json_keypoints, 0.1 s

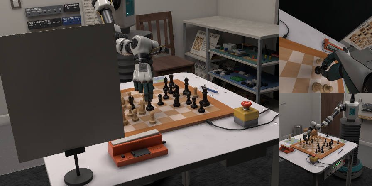R 548 -643 104, 0 0 -100, 53 -85 0, 9, tips 15 36 124, 24 60 125, 6 59 125, -10 42 57, -22 42 51. Base. Camera 1220 -1781 591, -50 80 -33, 86 51 -7
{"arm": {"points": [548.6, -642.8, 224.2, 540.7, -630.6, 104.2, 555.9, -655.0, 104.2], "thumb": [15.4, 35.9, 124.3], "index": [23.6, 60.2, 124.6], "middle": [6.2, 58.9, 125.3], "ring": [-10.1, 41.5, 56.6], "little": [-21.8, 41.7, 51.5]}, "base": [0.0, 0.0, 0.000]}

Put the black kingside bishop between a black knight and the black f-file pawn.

{"arm": {"points": [553.3, -616.2, 251.2, 548.0, -607.4, 131.2, 557.8, -624.9, 131.2], "thumb": [16.0, 42.8, 122.2], "index": [22.9, 56.2, 123.3], "middle": [6.1, 54.5, 123.3], "ring": [-10.2, 43.5, 55.6], "little": [-21.5, 41.9, 51.0]}, "base": [0.0, -0.2, 0.000]}
